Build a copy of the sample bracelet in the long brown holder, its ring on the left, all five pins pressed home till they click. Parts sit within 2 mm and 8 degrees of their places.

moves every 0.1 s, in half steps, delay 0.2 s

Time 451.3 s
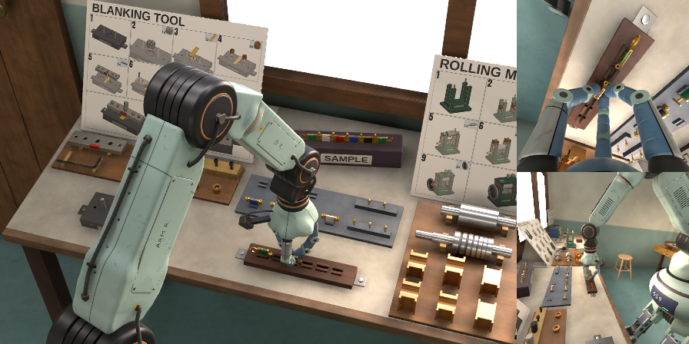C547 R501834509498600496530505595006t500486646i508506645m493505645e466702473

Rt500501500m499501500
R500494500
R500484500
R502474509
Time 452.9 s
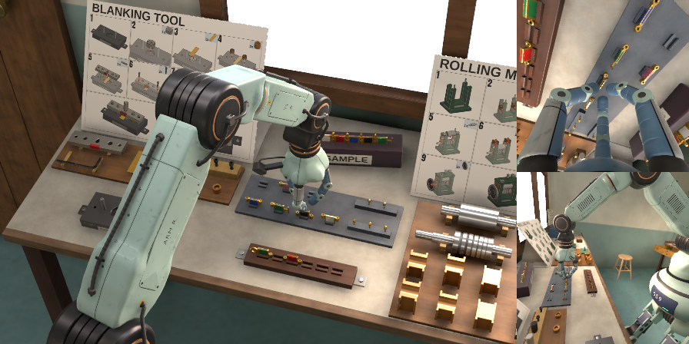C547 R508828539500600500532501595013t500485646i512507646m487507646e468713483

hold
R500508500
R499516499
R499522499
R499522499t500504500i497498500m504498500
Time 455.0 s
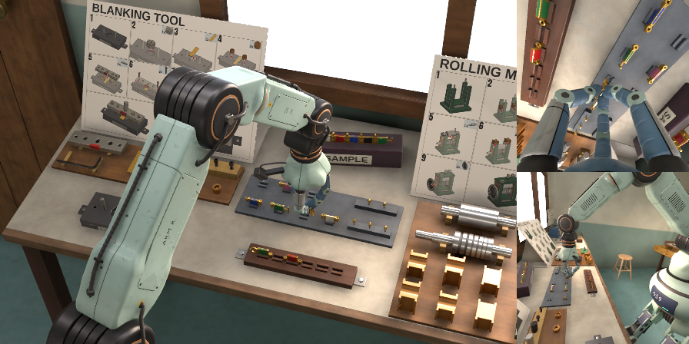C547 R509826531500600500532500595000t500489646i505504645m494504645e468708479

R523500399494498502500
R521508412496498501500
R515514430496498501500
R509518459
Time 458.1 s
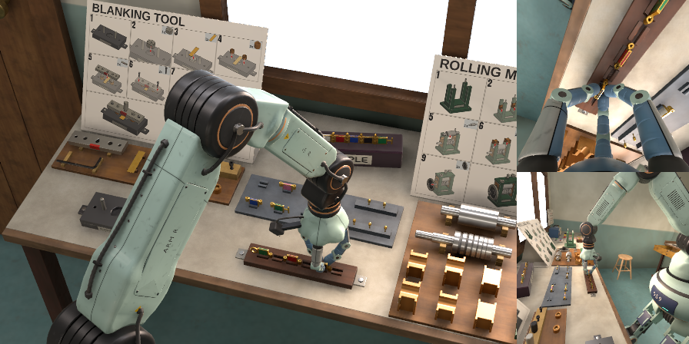C547 R515832504498600495530505595008t500486646i509506646m491506645e473704471

R508474549503500500500t500499501i503501501m497501501
R513486574504502499500
R515496589504502499500i502501500
R516500593504500499500
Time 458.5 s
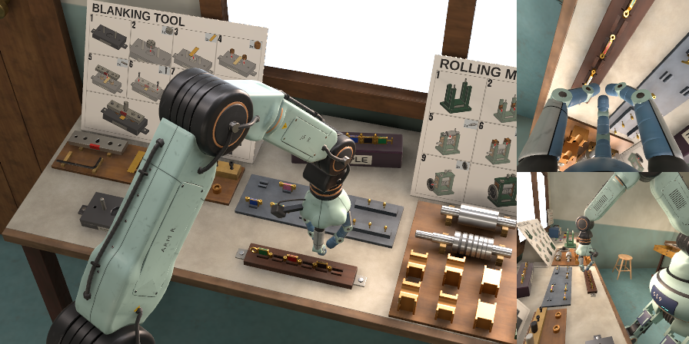C547 R517827514499600497531503595011t500486647i511507646m489507646e472705473

R514502582504500499500i501500500m499500500
R512504564504502499500
R507506542
R503508519
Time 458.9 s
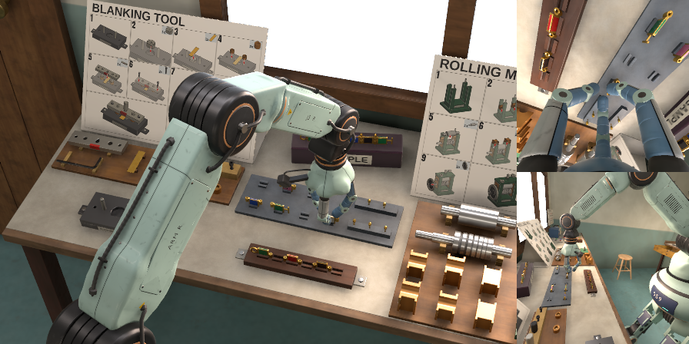C547 R520827532499600499532501595013t500485647i513508646m488507646e474714480

R501508507
hold
R500502500501500499500
hold
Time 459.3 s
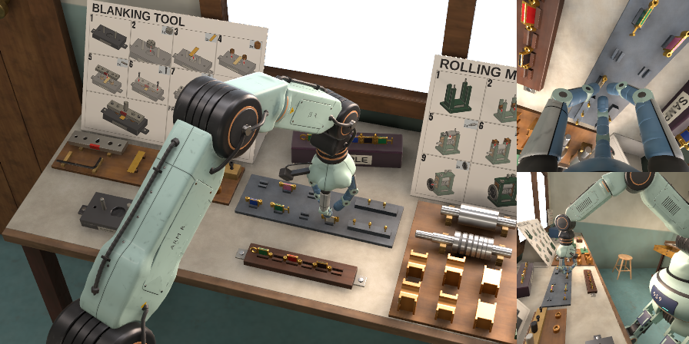C547 R521828535499600500532501595013t500485647i513508646m487507646e475716481

hold
R501508499500498500500
R501514499500496500500
R501520499
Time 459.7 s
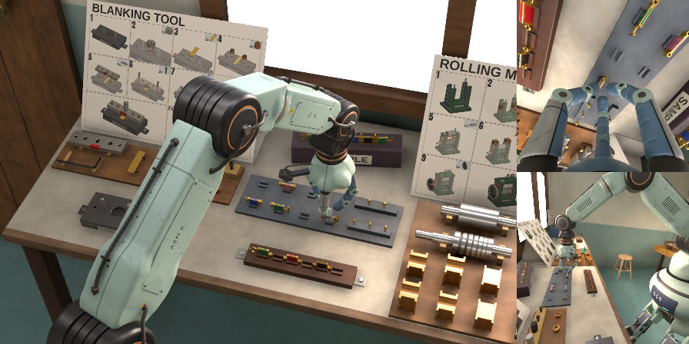C547 R521829535500600500532500595013t500485647i513508646m487507646e475716481

R501520499500498500500t500506499i496498500m504498500
R501518499
R500514500t500505500i496497500
R499510499t500499500i496497500m504497500
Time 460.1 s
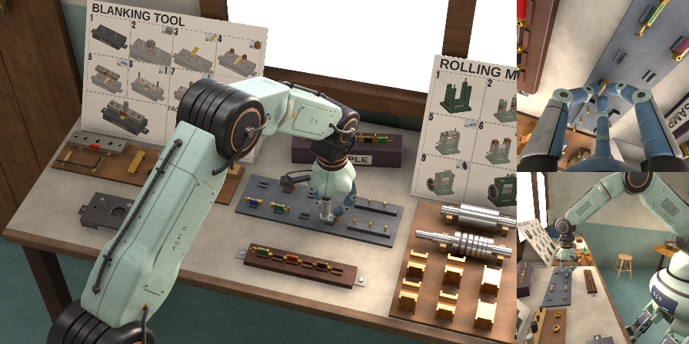C547 R521833534500600500530500595008t500489647i510507647m490506646e476718482

Ri496496500m499499500
Ri496496500
Rt500504498i497497498m503498498
Rt500511496i490493493m511493494
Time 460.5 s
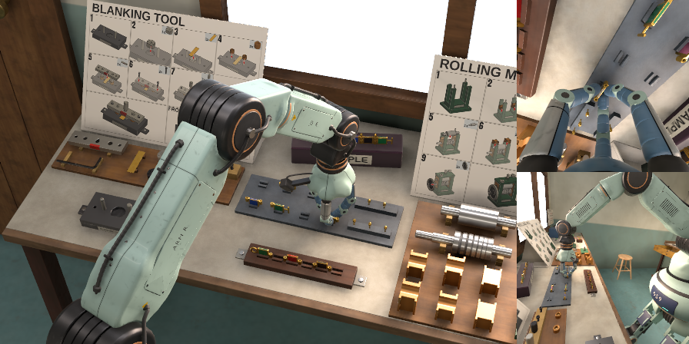C547 R521834534500600500530500595005t500487647i507505647m491506647e476718483

Rt500516492i483489487m518489489
R500498500t500517491i481488486m519488487
R501488501t500517490
R499474499i482488486
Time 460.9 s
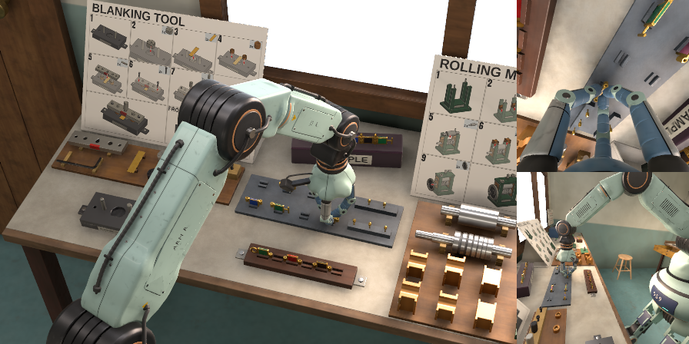C547 R521834534500600500530500595001t500489647i505504646m494504645e476718483

R488464489
R473460479
R451472460499500501500t500516491
R432486445494500502500
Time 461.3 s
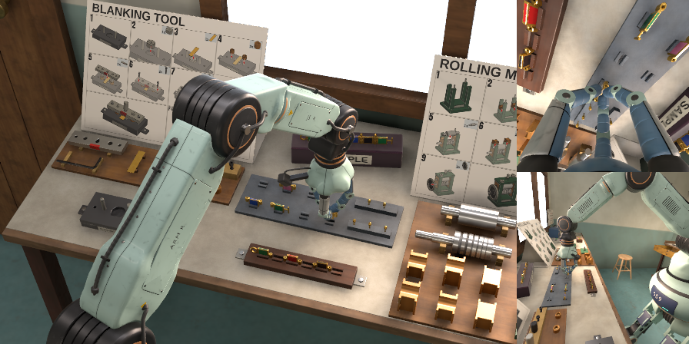C547 R518827532500600500530500595000t500490646i505504646m494504645e473712480

R423494437
R424500436494502502500
R431506441
R443514454496500501500
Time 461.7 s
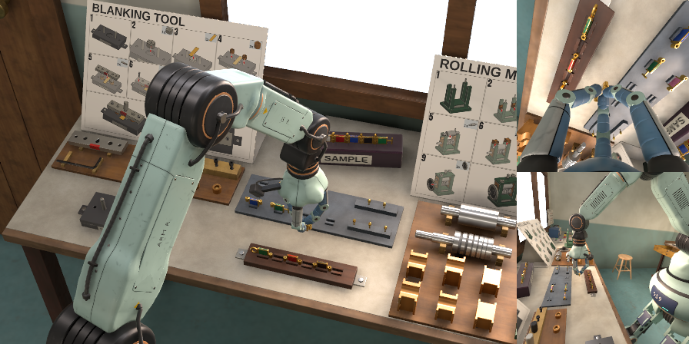C547 R502826519499600497530503595000t500490646i505504646m494504645e464701474

R468518473
R488516489
R497512497
R500508500499500501500
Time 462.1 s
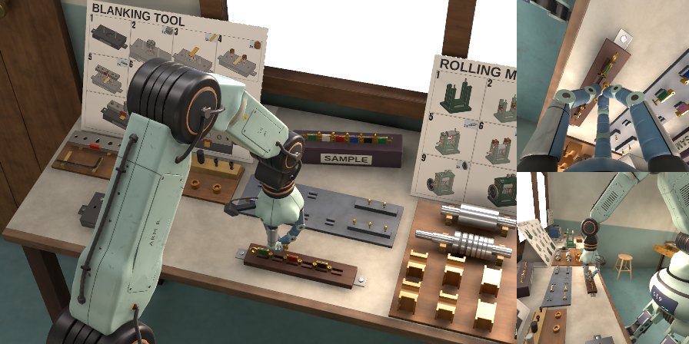C547 R494829512499600496530504595000t500490646i505504646m494504645e461699473

hold
hold
hold
R499502501
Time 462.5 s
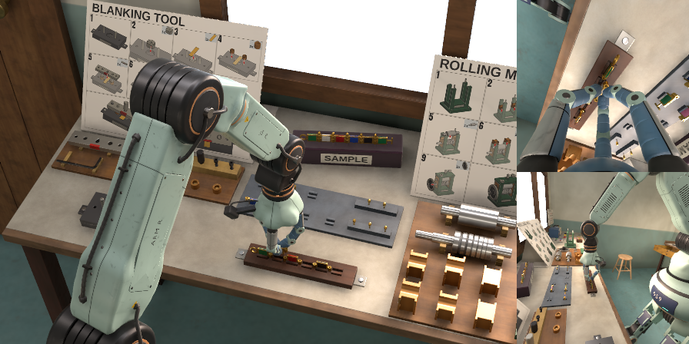C547 R494830512498600495530505595000t500490646i505504646m494504645e462700473

R499506501
R497508500
R497504497
R498502494
R498500494
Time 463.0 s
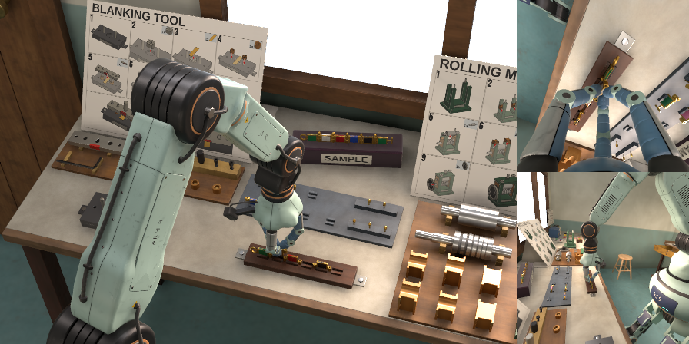C547 R494831512498600495530505595000t500490646i505504646m494504645e462700474

R498502494
R499506496
R499508499
R500510500
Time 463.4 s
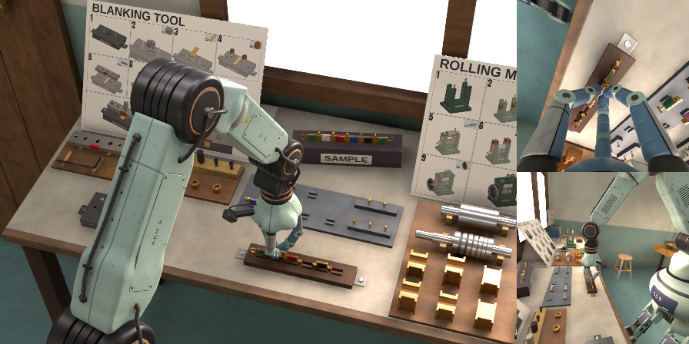C547 R494832511498600495530505595000t500490646i505504646m494504645e462700473

R500510500
hold
hold
Rt500512493i486491490m513491491
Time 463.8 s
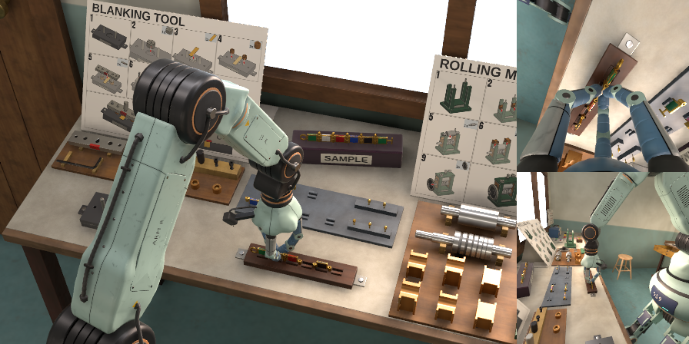C547 R494833511498600495530505595000t500490646i505504646m494504645e463701474

Rt500504498i495497497m505497497
Rt500499500i501500500m499500500
Rt500497500i503501500m497502500
Rt500495500i504502500m496502500
Rt500492499i509504500m493503500
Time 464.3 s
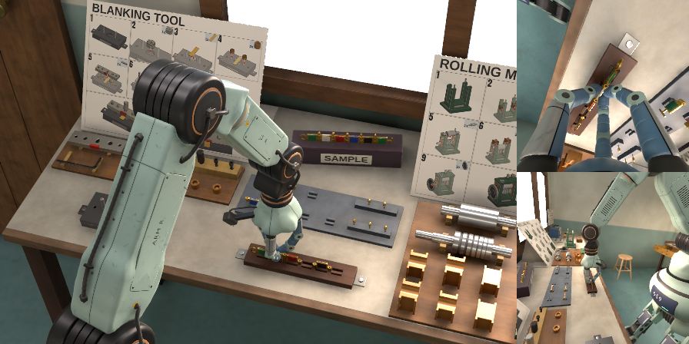C547 R494833511498600495530505595003t500488647i506505646m493505646e463701474

Rt500493500i510505501m493503501
Rt500497500i511505501
R500498500t500501500i506502500
R499486501i502500500
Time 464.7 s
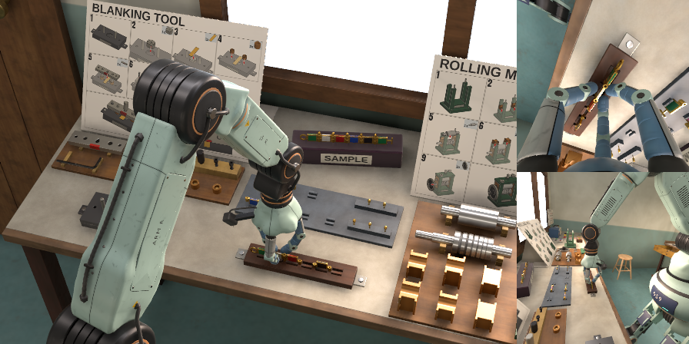C547 R494834511498600495530505595018t500480646i514509646m487508646e463701474

R498474507t500501500
R493470525501502499500m499500500
R483472547t500503500i497498500m502499500
R476482575503500500500i497498500
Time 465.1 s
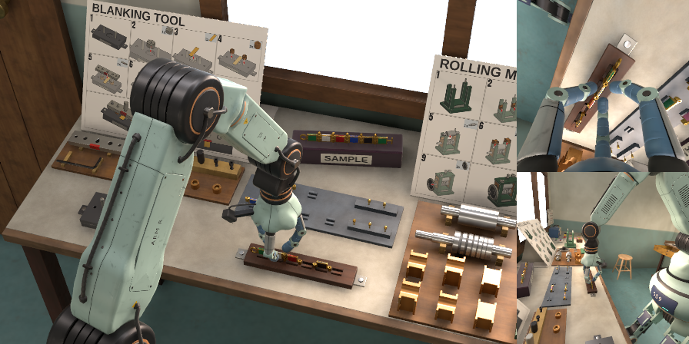C547 R493831512498600495530505595021t500482646i517510646m485509646e462700473

R469494594504500499500t500501500i499499500m500500501
R466500600504500499500t500504499i495498498m505497498
R466502597504500499500t500501500i498499500m501499500
R473502581504500499500t500505498i493497497m507496496
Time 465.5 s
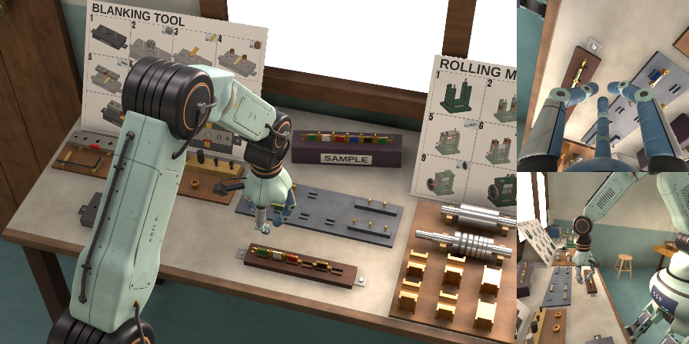C547 R488827530499600497531503595017t500484646i515508646m486508647e457703480

R479504564506500500500t500499501i500500501m499501501
R488506538
R495510515m497502502
hold
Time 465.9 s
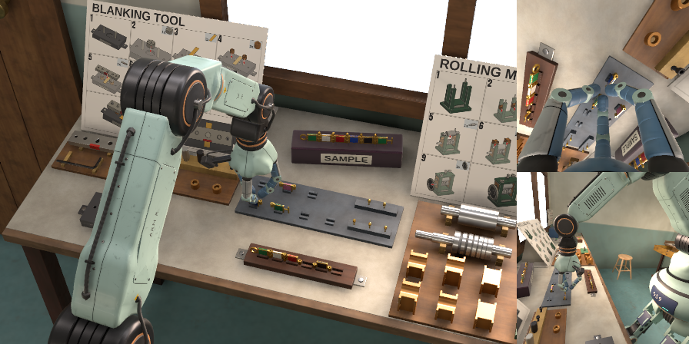C547 R482827546500600500531500595009t500487646i511506645m490506645e455709486

hold
hold
R500510503
R498518504
